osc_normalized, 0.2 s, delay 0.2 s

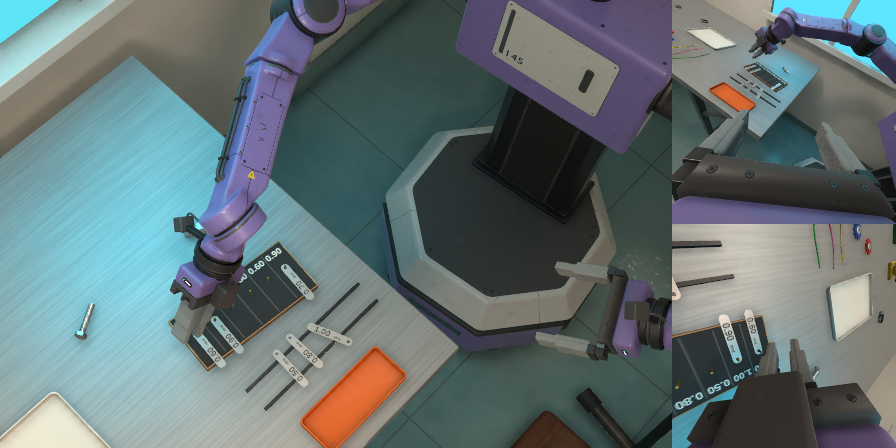R 784 -204 71, 59 3 -81, 80 -19 57, 19. L 487 218 225, 23 -88 -42, -94 -31 13, 94. Camera 1159 240 1654, -37 -21 -90, -59 81 5

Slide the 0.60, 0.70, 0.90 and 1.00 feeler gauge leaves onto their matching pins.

[0.048, -0.013, -0.089, 0.000, 0.000, 0.000, 0.59, 0.000, 0.000, 0.000, 0.000, 0.000, 0.000, -1.00]
